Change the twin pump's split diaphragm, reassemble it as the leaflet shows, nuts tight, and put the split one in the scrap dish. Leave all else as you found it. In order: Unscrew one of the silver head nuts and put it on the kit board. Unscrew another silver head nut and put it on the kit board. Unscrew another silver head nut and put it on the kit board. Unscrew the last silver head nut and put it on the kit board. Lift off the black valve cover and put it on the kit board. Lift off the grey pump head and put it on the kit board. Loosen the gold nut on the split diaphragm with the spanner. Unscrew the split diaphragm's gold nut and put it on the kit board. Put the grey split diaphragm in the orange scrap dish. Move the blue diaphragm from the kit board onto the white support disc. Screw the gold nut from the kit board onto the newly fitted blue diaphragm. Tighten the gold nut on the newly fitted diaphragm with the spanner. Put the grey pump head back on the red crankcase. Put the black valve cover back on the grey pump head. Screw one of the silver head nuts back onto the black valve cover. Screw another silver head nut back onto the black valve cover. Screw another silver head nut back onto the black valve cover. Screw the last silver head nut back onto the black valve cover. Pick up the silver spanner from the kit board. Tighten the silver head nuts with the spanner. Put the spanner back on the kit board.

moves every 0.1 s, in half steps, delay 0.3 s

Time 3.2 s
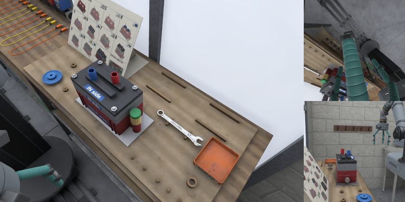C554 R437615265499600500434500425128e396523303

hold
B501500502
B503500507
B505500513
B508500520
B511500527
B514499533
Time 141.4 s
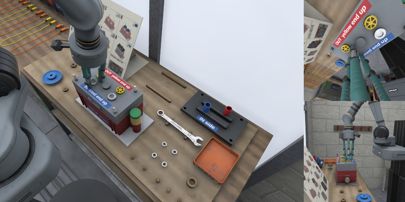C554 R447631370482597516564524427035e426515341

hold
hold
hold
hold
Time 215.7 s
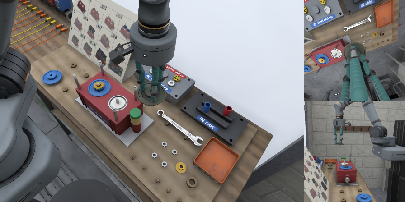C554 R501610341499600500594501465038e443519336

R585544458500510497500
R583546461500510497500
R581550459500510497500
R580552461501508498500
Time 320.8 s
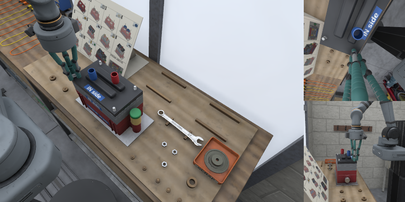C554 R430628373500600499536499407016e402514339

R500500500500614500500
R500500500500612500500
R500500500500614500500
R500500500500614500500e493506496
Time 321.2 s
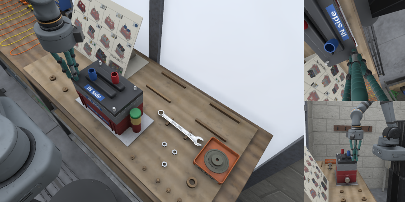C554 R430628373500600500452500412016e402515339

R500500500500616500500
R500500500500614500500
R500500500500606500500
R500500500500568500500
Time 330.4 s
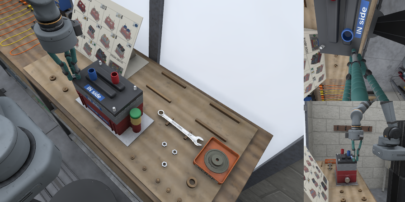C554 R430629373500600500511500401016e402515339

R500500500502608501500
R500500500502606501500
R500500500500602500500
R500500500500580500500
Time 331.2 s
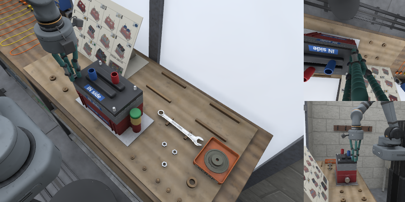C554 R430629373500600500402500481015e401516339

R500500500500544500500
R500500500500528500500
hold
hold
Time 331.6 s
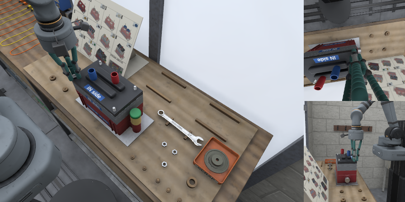C554 R430629373500600500401500516015e401516339

R500498500500502500513
hold
R500498500
hold
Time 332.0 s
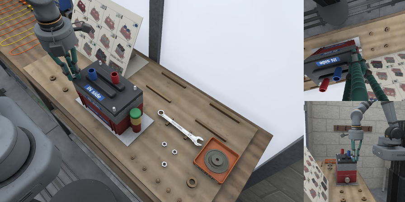C554 R430629373500600500403500523016e401516339

hold
hold
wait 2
R500480500
R501458498
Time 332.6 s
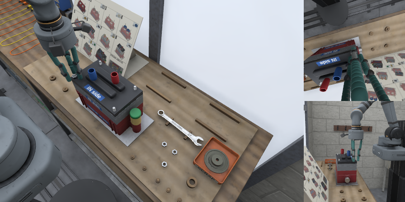C554 R430628373500600500403500524029e401516339

R508436494500488500500
R520424486500472500500
R547430474500452500500
R568446462499438502500
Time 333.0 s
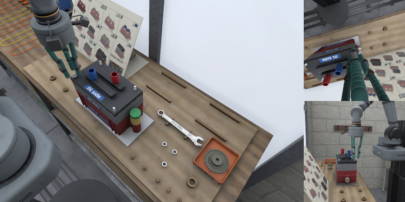C554 R431622372500600500403500522029e399514337

R584468454497434500500
R590486449497436500500
R593498446497440500500
R593506446498444499500
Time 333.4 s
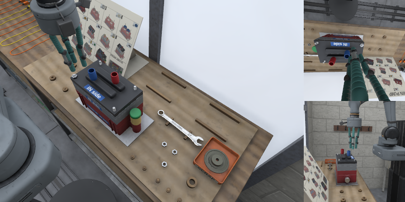C554 R442608366500600501401500485029e398512331

R590516446498446499500e563510513
R589522448498448499500e570514508
R587526449498448499500e575518505
R589530448498448499500e581516502
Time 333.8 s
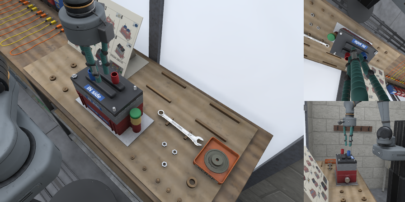C554 R462608354500600500418500443029e409512334

R587536449498450499500
R585542452500452497500
R581546454500452497500
R578548454500452497500
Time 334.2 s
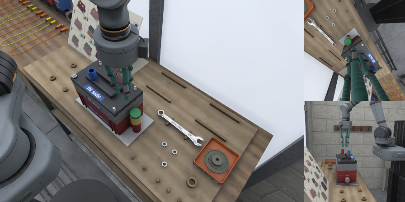C554 R481614343499600500446499416029e426516335

R578554457500452497500
R577560458501452498500
R573566460500452500500
R564570463500452497500
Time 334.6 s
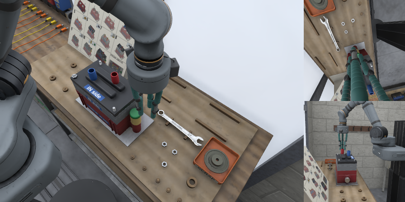C554 R499625332499600500479500402029e445521333

R558580468500450497500
R549584474500452497500e564560485
R537584482500462497500
R522578490500476497500
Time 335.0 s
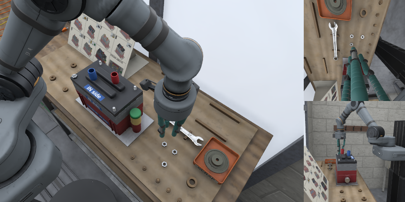C554 R514640323499600500516500401029e465530328

R511562496500488497500
R504540501
R499520502
hold
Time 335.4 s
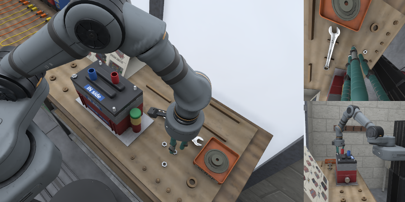C554 R521658319499600500540500408029e478542325

hold
hold
hold
hold
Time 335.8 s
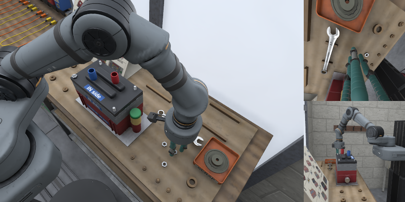C554 R521662319500600500540500408029e480546325

hold
R503516500500502500500
R503534500500506500500
R503538500
R502528501
R500514500
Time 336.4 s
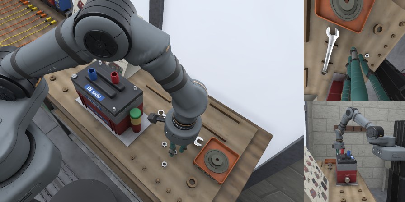C554 R521664319500600500539500408029e480547324

R500504500
R501500498500502500471
hold
hold
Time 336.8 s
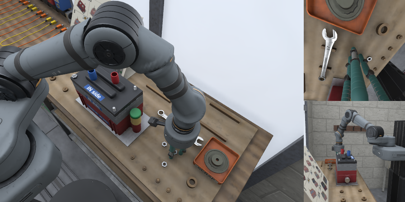C554 R521669319500600500538500407029e483551324

hold
hold
hold
hold
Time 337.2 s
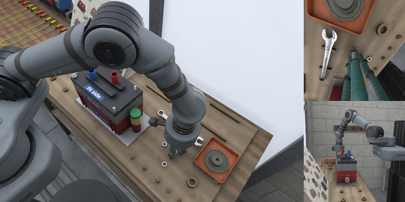C554 R521669319500600500537500407029e483551324

hold
hold
hold
hold
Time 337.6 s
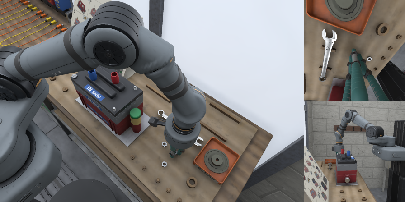C554 R521669319500600500537500407016e483551324

hold
hold
hold
R500482500
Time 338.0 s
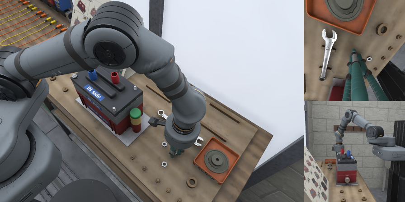C554 R521669319500600500537500407015e483551324

R499460502500498500500
R496434505500488500500
R492416509500476500500
R481410521500454500500
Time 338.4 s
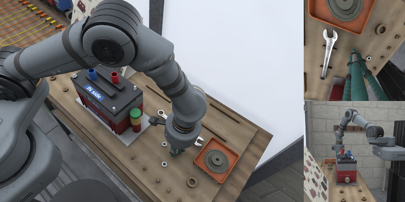C554 R522666319500600500537500407015e482550324

R469412532499434502500
R460418542499426502500
R456424550500424503500
R451430556500424503500
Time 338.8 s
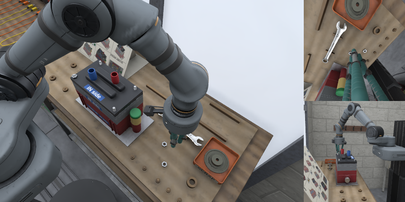C554 R519648322501600500560499420015e474538326

R448434559499424502500
R447436560499422502500
R444440563497422503500
R444446563500420503500e436482521
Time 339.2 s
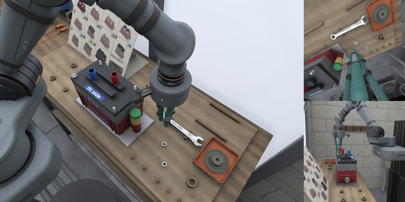C554 R509632333501600500594499465015e461526332

R443452565500416503500
R440458565499410502500
R444468563499406502500
R458484548499416502500
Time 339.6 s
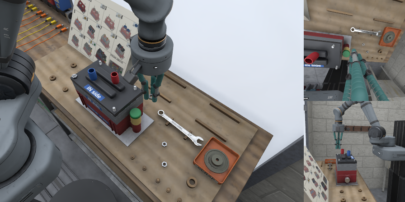C554 R497619347501600500597499525015e446520337

R472500532502434501500
R485514517502462501500
R496520507500486500500
R499514504500496500500
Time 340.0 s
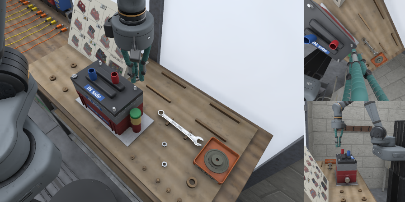C554 R487613359501600499562500579015e435517340

hold
R498500499
hold
hold
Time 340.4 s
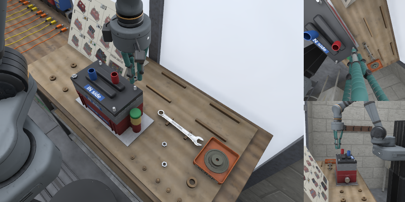C554 R486616361500600500552500586015e435517341

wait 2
R500514500
R500528500
R499532502
R499528502
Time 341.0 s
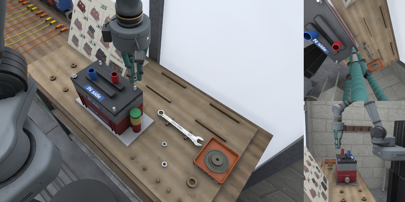C554 R485616360500600500552500585015e435517341

R500522500
R500518500
R500514500
R500510500
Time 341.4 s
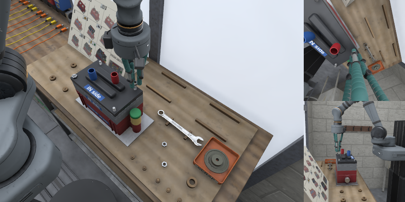C554 R485623361500600500552500585015e438518343

R500506500
hold
hold
hold
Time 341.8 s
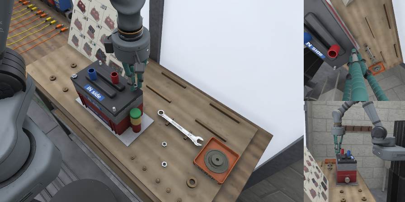C554 R485626361500600500552500585015e439519343

R500502500
R500506500
R500506500
R500504500500502500500
R500502500500508500500
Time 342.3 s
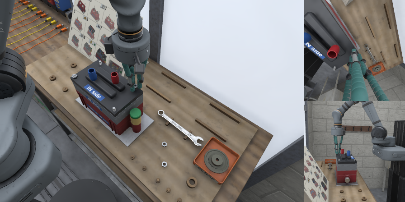C554 R485627361500600500552500585015e439519343

R501502498500516500500
R501502498501532498500
R501502498501552498500
R501502498502578501500
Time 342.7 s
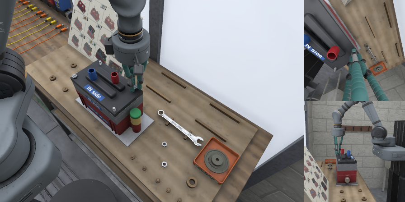C554 R485627361500600500556500583015e440520343

R501502498502600501506
R501502498500608500500
R501502498500610500500
R501502498502610501500
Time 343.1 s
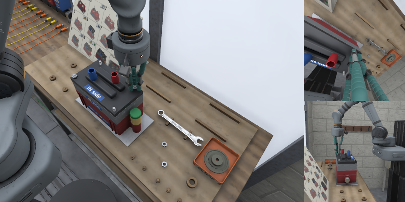C554 R485627361500600500587500549015e439520343

R501502498503610500500e496510499
R501502498501610498500
R500502500500610500500
R501502498500610500500
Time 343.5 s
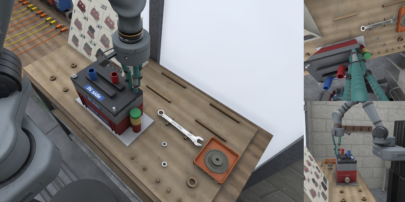C554 R485627361500600500595500468016e439521343

R501502498502610501500
R501502498502612501500
R500502500500610500500
R500502500500610500500
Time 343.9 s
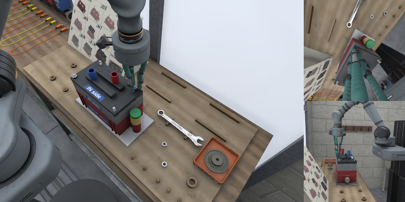C554 R485628361500600500539500408016e438522344

R500502500500608500500
R501502498500610500500
R501502498500610500500e493510499
R500502500500610500500
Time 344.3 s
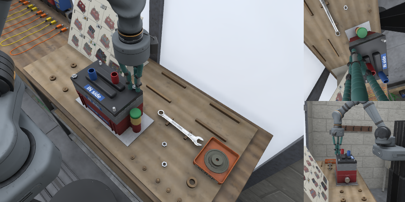C554 R485628361500600500457500410016e438522343

R500502500501608498500
R500502500501610498500
R500500500500610500500
R500500500502610501500
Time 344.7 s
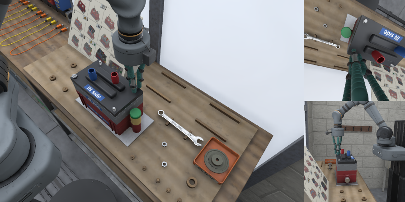C554 R485628361500600500404500471016e437524343

R500500500502610501500
R500500500500612500500
R500500500500602500500
R500500500500562500500
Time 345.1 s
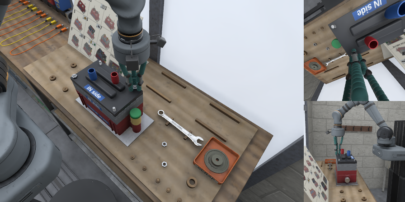C554 R485628361500600500414500551016e437524343

R500500500500522500500
hold
hold
R500500500500490500511
